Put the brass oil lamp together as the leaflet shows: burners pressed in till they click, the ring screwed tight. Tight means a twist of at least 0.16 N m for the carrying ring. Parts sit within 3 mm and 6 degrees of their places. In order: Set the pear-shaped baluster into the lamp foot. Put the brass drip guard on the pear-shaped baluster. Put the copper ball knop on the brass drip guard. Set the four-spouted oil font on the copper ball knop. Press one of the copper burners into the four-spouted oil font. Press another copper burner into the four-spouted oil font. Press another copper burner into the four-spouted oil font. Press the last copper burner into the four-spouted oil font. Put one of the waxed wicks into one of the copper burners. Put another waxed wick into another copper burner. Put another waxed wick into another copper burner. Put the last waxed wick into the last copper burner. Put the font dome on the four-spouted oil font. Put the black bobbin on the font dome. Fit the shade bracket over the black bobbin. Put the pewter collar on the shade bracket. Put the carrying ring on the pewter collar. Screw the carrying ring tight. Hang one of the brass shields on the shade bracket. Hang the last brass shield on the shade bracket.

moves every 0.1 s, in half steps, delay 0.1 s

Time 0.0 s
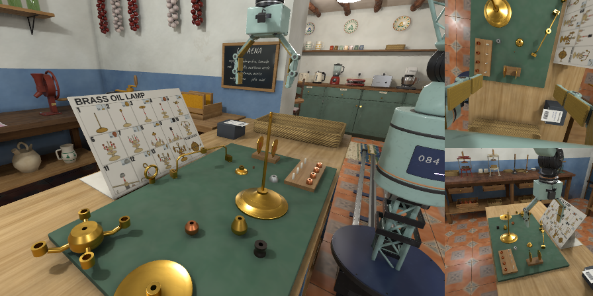C520 R534515453500600500416500554176e623353455

hold
R500492500
R500480498
R503474476
R505480446
R509494417
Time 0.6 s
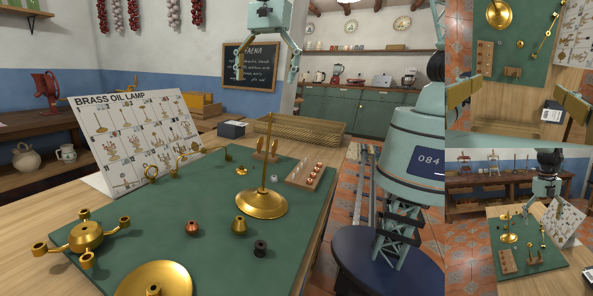C520 R534511450500600500416500554176e625352455

R512508401
R513518393
R513520391
R511518392
R509518392496496501489
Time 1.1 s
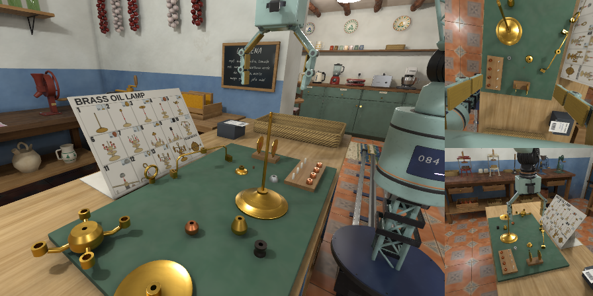C520 R537514423500600502416499555176e626352442

R501520391494492501500
R493520392490488503473
R482520395487482504500
R476522398485478506467
R467520401481474507500
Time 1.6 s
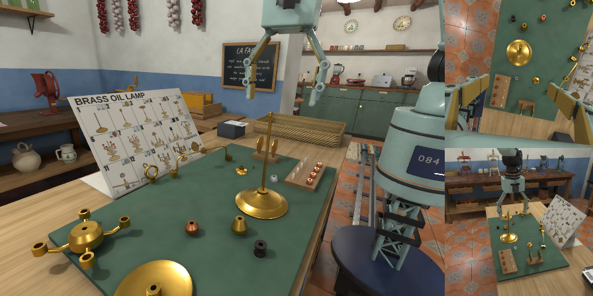C520 R536519395498600497411499545145e623357428

R460518410479472507475
R456516421479470505500
R457514430479470505474
R457514433477470505500
R456512435477470505474
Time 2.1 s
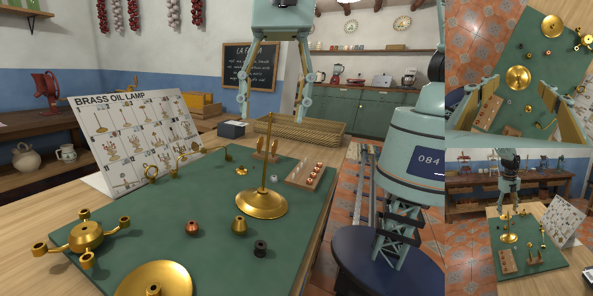C520 R526523372497598483402501521099e615364420

R454518437477470505500
R454522437479470503474
R454530437478470501500
R456544435478470501482
R461564444480474501500
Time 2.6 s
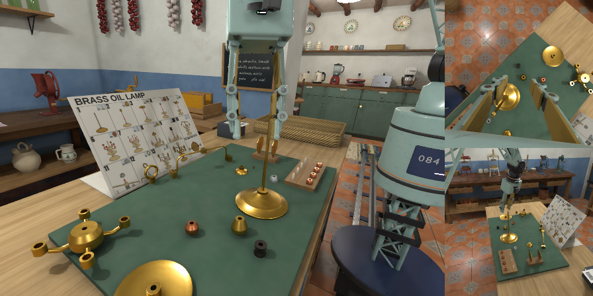C520 R515529355504595468400501492059e602376417

R468584455482480500500
R478600473488488500500
R487608488492494503500
R498596498
R497580504
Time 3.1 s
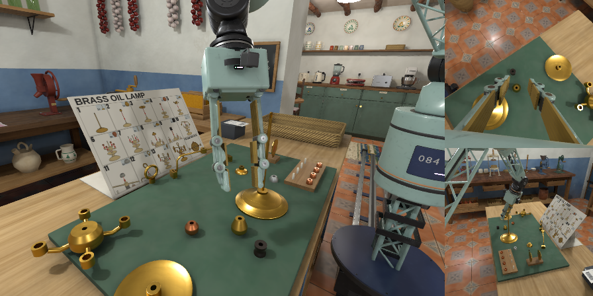C520 R509552346510591461402501478052e585397411

R499556504
R500532502
R500514502
hold
R500500502
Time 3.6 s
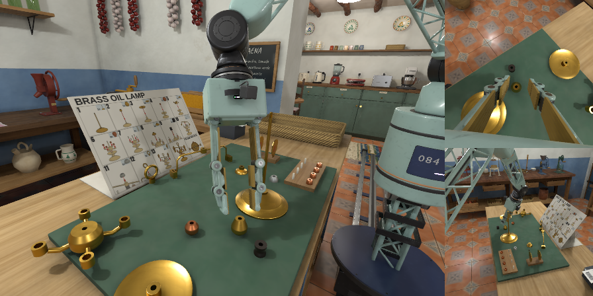C520 R509563347509591459402500479052e581404410

hold
hold
R502506500
R504516503
R505528505
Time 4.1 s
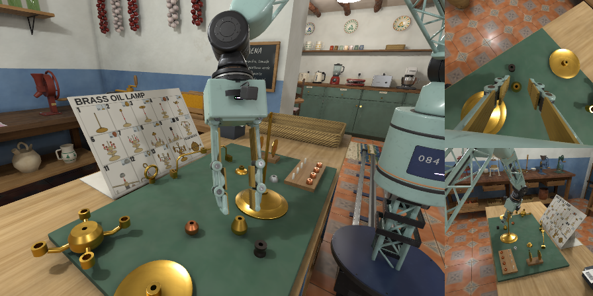C520 R509564347509591459402500479052e581404410

R505536505500502500500
R504540503
R502540500
R500534500
R498526500
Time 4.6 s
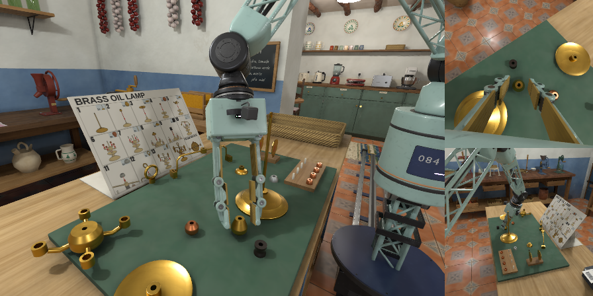C520 R510574348509591459402500480052e578409409

R500518500
R500510500500500500500
hold
R500498502500500500475
hold
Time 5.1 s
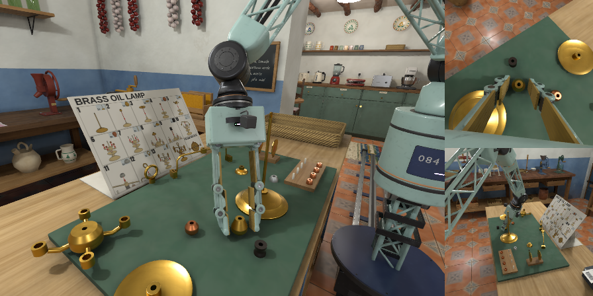C520 R510577348509591459402500479052e576412409

R500500500
hold
hold
hold
R500488500
R500470500
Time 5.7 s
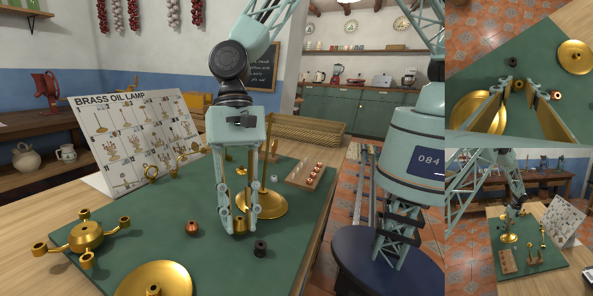C520 R510576348509591459402500479035e576411409

R500440500
R500416500
R500396500
R500390500
R502390502
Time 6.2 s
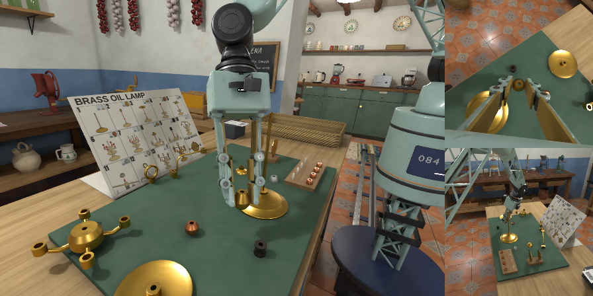C520 R510557348507591459402499480035e583400411

R503390506
R508390515
R515394524
R525402540
R533412555
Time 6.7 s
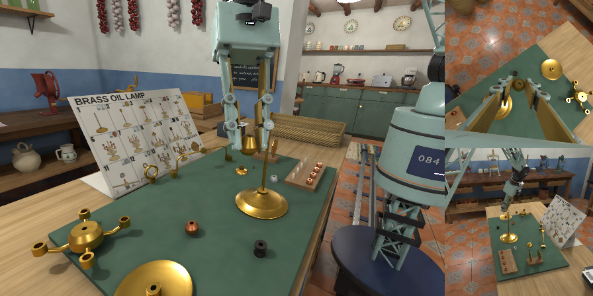C520 R513528352507591459402499480035e595383417

R541426568
R546438577
R548450579
R546460573
R532488549
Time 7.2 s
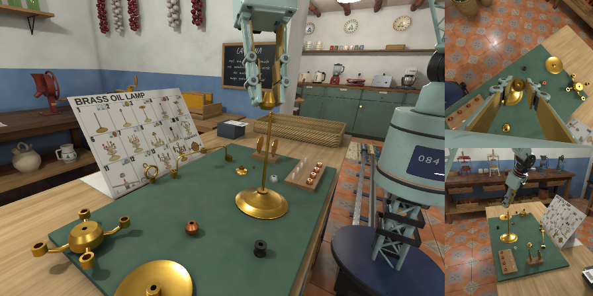C520 R524511370507591458402498480035e609366430

R515512524
R503524506
R500516502
hold
hold
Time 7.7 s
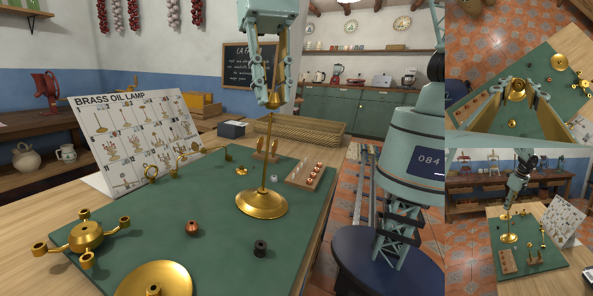C520 R527513375509591459402500479035e610364433

hold
R502506502
R502512502
R502514500
R500514500
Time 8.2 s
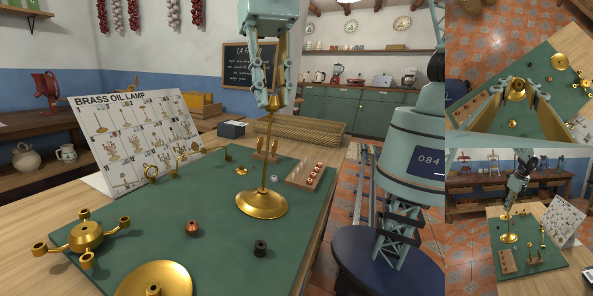C520 R527515376509591459402500479035e610365433

R500518500
R500526500
R500544500
R500564502
R500578500
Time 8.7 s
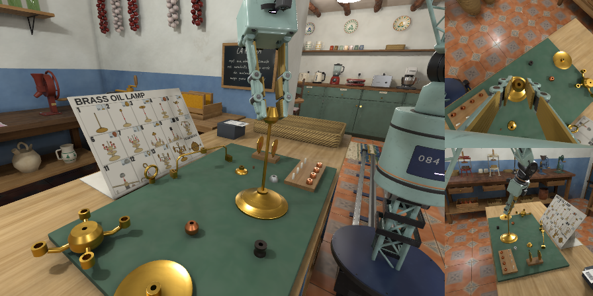C520 R527523376509591459402500479035e607368432

R500580500
R502578502
R500578502
R500580500
R502580500
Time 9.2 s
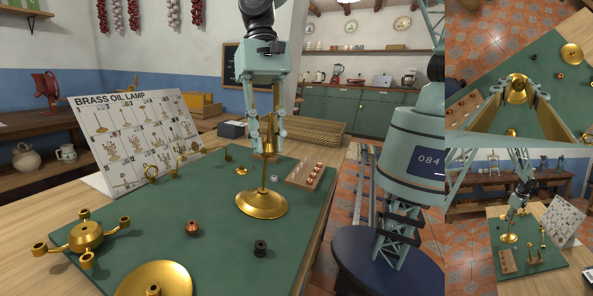C520 R527544376509591459402501479035e596378429

R502580500
R500574502
R500560500
R500542500
R500524500
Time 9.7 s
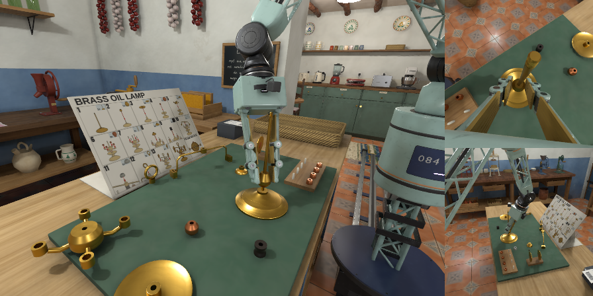C520 R527563375509591459402501479035e586390427

R500516500
hold
R500502502
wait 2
R500500500
hold
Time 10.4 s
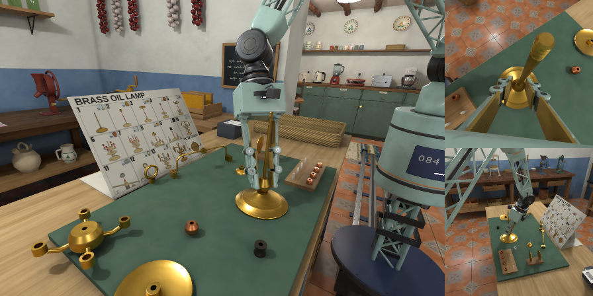C520 R527566376509591459402500479035e584392426

hold
hold
R500500500500500500514
R500500500500500500510
hold
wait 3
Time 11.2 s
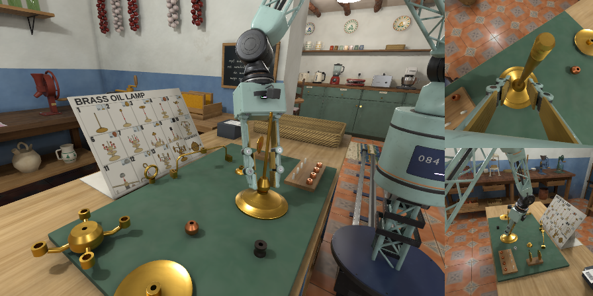C520 R527566376509591459402500479045e584392426

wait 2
R500486500
R500470500
R500440500
R500418500
R502398498
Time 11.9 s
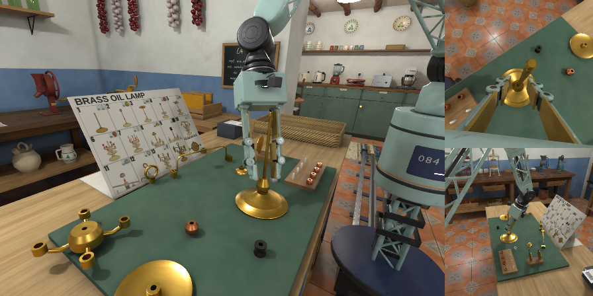C520 R527558375508591459402500480045e588388427

R503390496
R501388490
R503392478
R506410454
R506436430500500498500
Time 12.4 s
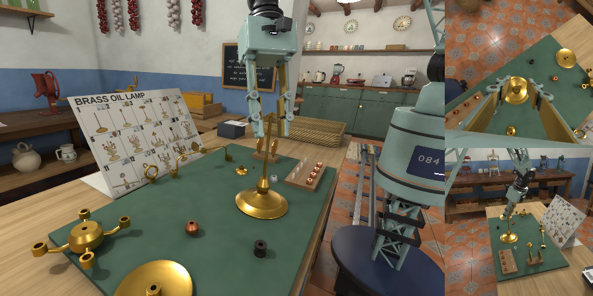C520 R527529372507591459402499480045e602372429

R484480411504502499500
R460518408506504499500
R439546413508506501500
R434554422508506503497
R429556428508508503500
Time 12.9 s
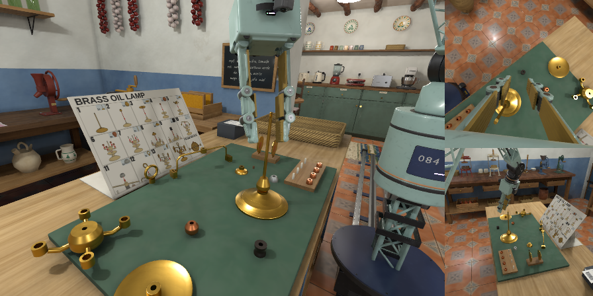C520 R519529351507594465401501483045e602376416

R427562431507510505496
R427562431507508505500
R427560431507508507500
R427562431507510507500
R427562431507510507500
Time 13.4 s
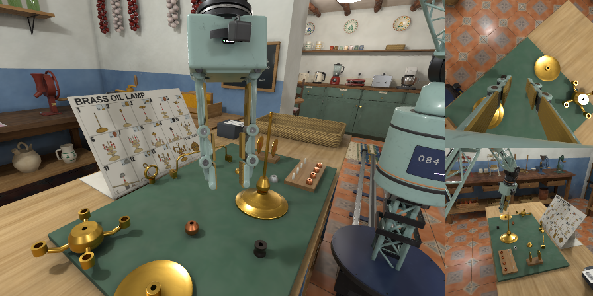C520 R500544333506596474401503489041e588399400

R426562433507508507500
R426562433507508507497
R432558438507508507500
R439554443505508505500
R448550452505506507500
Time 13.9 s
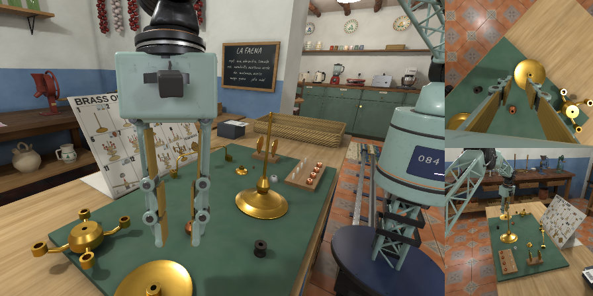C520 R482558317503598483400502496038e577430386

R459554464503504506500
R475550474
R486538486497502504500
R495522495
hold
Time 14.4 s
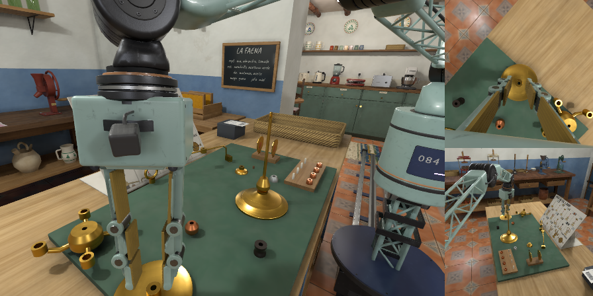C520 R475569310501599486400501499038e573454379

hold
hold
R500508500
R500516500
R500524500
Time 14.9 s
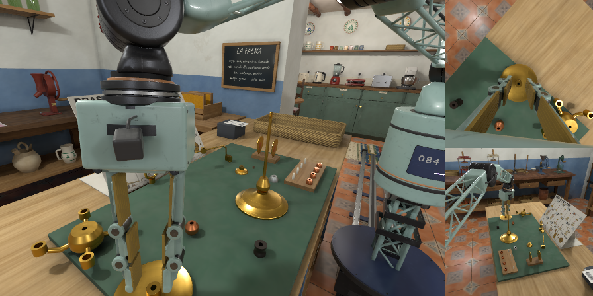C520 R475570310500599485400500499038e573453379

R498528498
R498526498
R500520500
R500508500
hold
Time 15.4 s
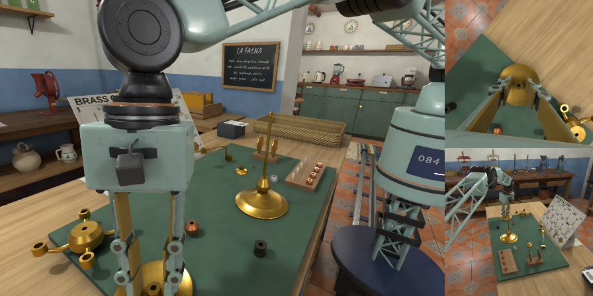C520 R475576310501599485400500499038e572457378

hold
R500498500500500500475
hold
R500500500
hold
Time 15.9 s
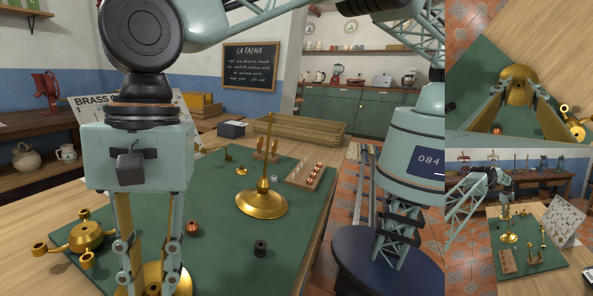C520 R475576310500599485400500499033e572457379

hold
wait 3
R500488500
R503470505
R514444518
R528426534
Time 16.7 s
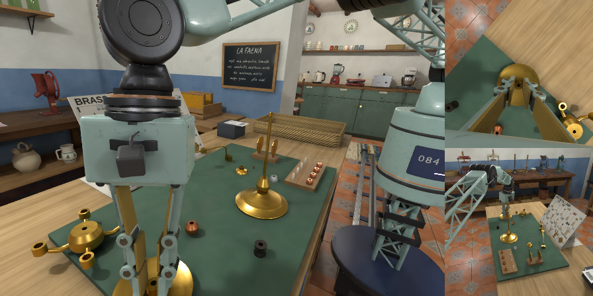C520 R475574310500599485400500499021e572455379

R540420548
R548420559502500498500
R554424564
R554424566
R554424566
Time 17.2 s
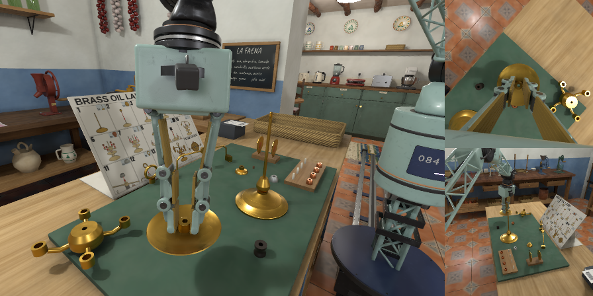C520 R487553324498599483400498499021e581421388

R553422568
R554422566
R552424566
R554424566
R554424566
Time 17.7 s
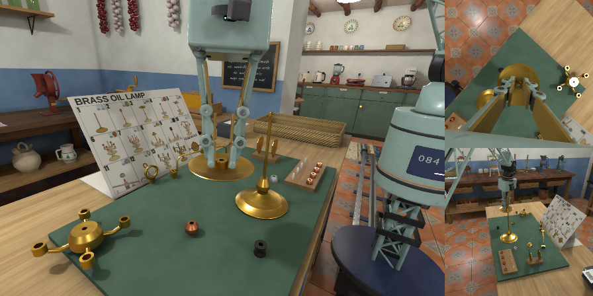C520 R501533342498599484400498499021e593393400

R554424566
R552424566
R552424566
R554422566
R553426568
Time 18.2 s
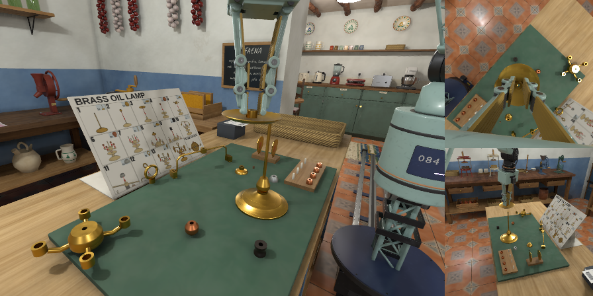C520 R515513359498599484400498499021e608372413

R553432568
R545474557
R535522541
R515550522
R503544508
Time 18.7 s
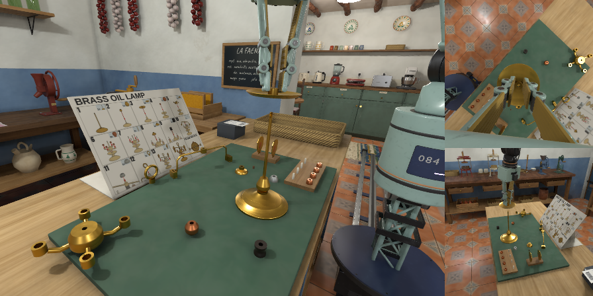C520 R527507373499599484400499499021e621359423

R500528500
R500516500
R500504500
hold
hold
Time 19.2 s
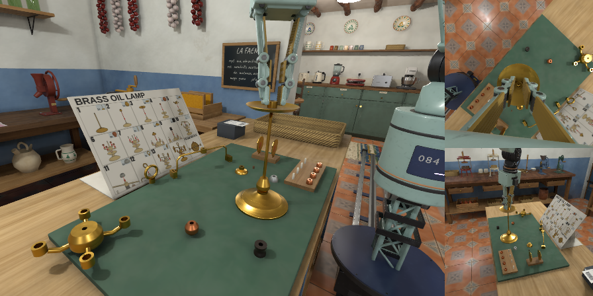C520 R527513374500599485400500499021e617362422

R500504500
R500510500
R500514500
R500512502
R500516502
R500524500
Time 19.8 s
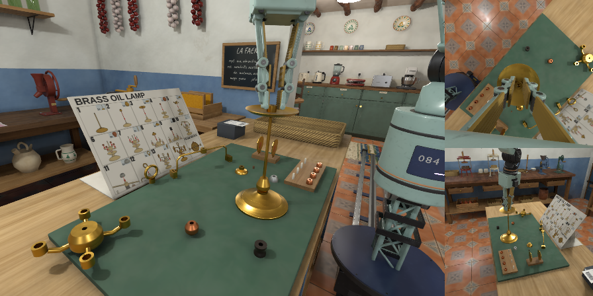C520 R527516374500599485400500499021e616363421

R500546500
R500564500
R500576500
R500576500
R500578500
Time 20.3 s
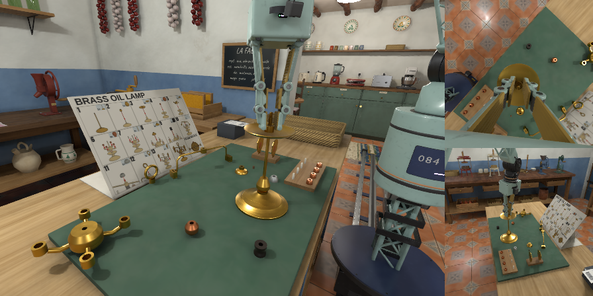C520 R527529374501599485400501499021e610369419

R502578500
R502576500
R500574500
R500560500
R500542502
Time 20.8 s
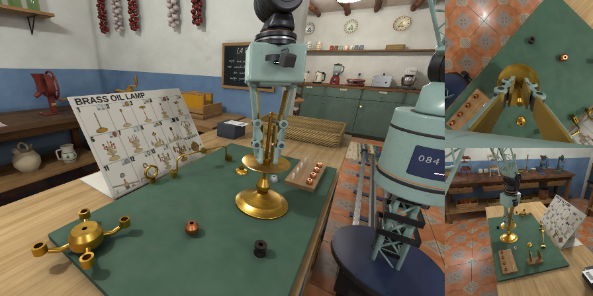C520 R527550374501599485400501499021e600379415

R502524502
R500516500
hold
R500500500
hold
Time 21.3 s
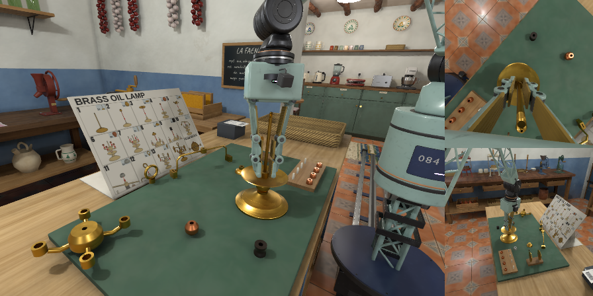C520 R527557374500599485400500499021e597382414

hold
R500500500500500500515
R500500500500500500510
hold
hold
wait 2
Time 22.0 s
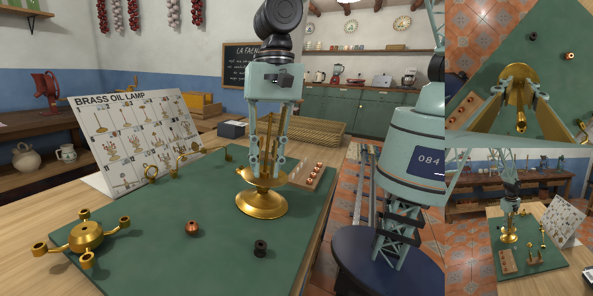C520 R527557374500599485400500499032e597382414

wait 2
R500486500
R501472494
R500458468
R496458439500500500503
R475474420504496501500
R449496416506494499506
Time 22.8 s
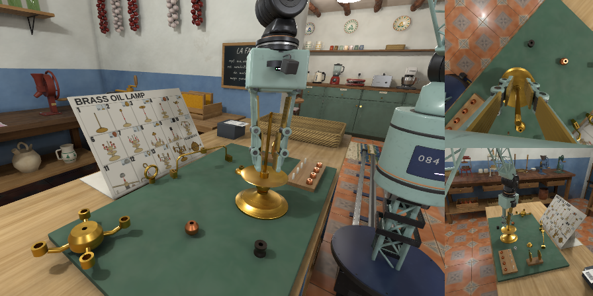C520 R527550368500599485400500499032e601379412

R421520431508490499500
R406532451508488501503
R400538464508488503500
R397542468508486503503
R397544472507486505500
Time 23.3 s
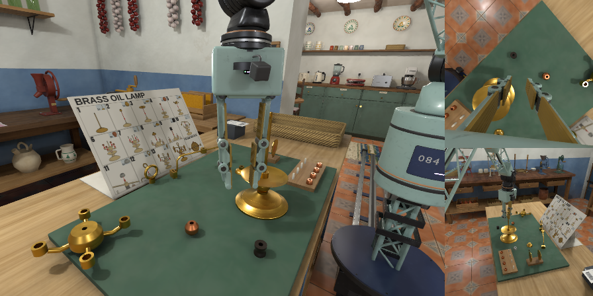C520 R507553352502600493401502490041e590398399

R401544474507488507500
R424546479505490507500
R449546487503494506500
R475538494
R490524499
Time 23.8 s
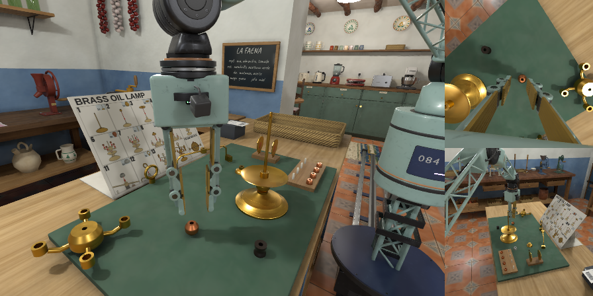C520 R486564346503600501402503480043e577425391

R498512500
hold
hold
hold
R500512500
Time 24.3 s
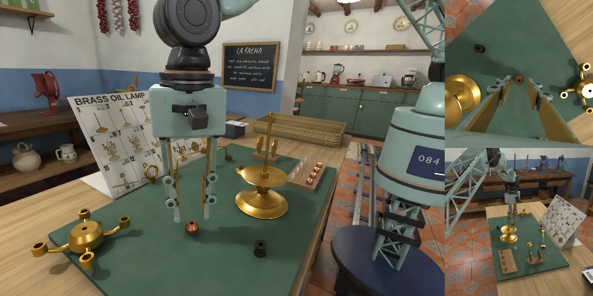C520 R485568345501600500402501480043e576426391

R500524500
R500536500
R498536500
R498534500
R500528500
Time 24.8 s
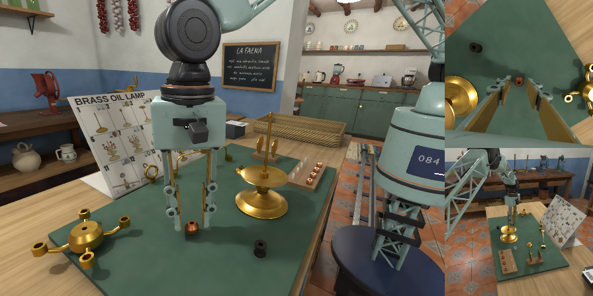C520 R484574345501600500402501480043e575429390

R502516500
hold
hold
R498498500500498502477
hold
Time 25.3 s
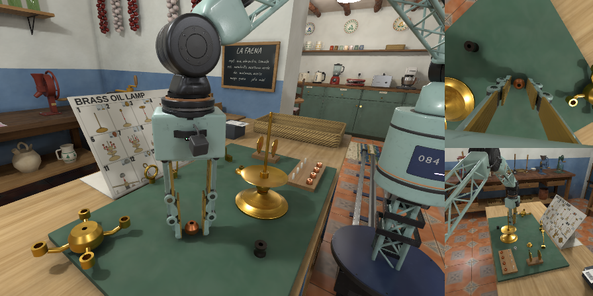C520 R485578345500600500402500480043e574431390

R500500500500500500500
hold
hold
R500500500
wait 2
R500486500
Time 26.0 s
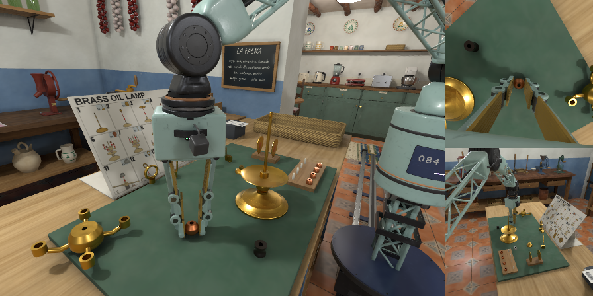C520 R484578345500600500402500480029e574431390

R500468500
R500438500
R502416502
R509398505
R517390510
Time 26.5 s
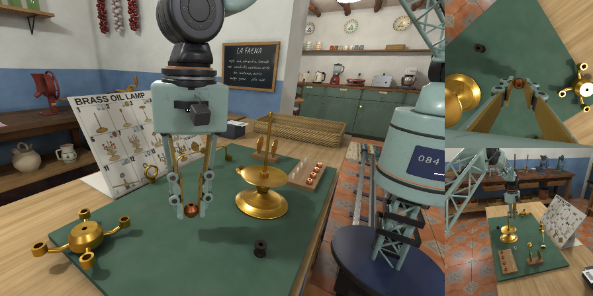C520 R485563346499600500402499480029e577423392

R528392518
R537396525
R546404533
R555412540
R564420545
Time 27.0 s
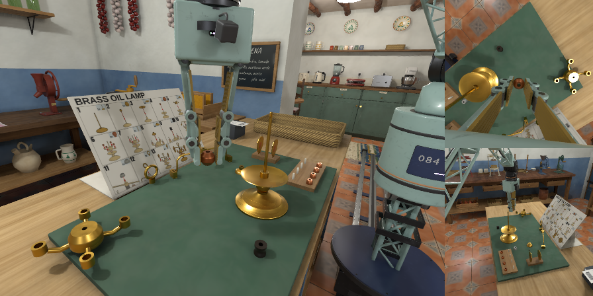C520 R492539351498600499402498480029e588401398

R572424548
R574428551
R576430553
R576432553
R574436552
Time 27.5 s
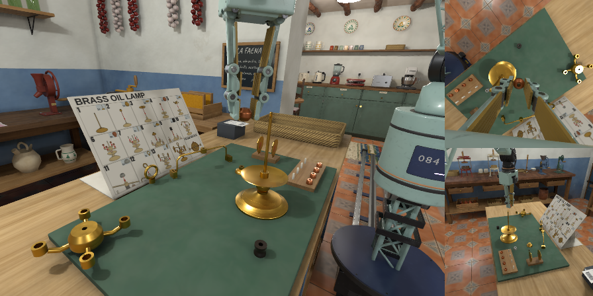C520 R511519363497600499402497479029e606376408

R570454550
R561478543
R537510525
R513528510
R500530500
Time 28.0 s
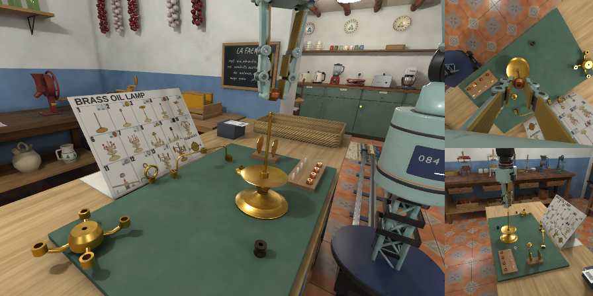C520 R527510375499600499402498480029e619362417

R500518498
hold
R500502500
hold
hold
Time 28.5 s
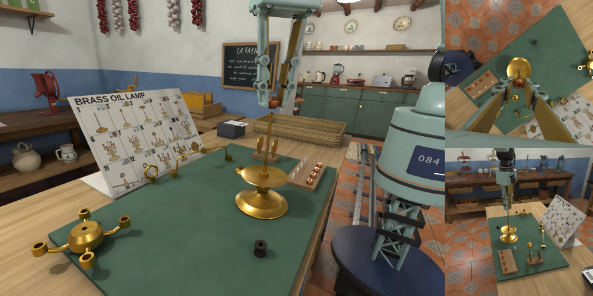C520 R527514375500600500402500480029e617364415

R500506502
R500512502
R500516500
R500514500
R500512500
R500516500
